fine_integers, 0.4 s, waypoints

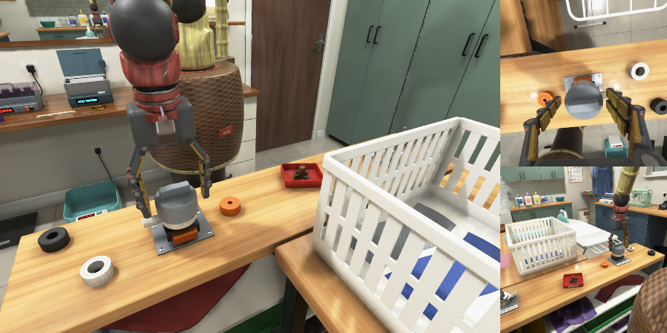R 468 -347 88, -1 1 -100, -37 -93 -1, 95. Camera 835 -527 391, -60 61 -52, 71 71 1
46754,-34750,8792,-30753,5834,128,9514

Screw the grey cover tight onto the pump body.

46749,-34845,14371,-30750,5854,134,9514
